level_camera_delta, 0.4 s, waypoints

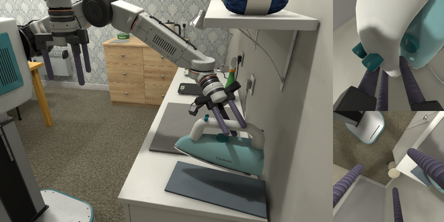R -283 228 654, 0 100 0, 38 0 93, 116. L 197 359 549, 32 52 -79, 22 77 59, 44. Camera 575, 0 47 88, 100 0 0

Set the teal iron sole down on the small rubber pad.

R499500500500500500500 L501546457500502501491
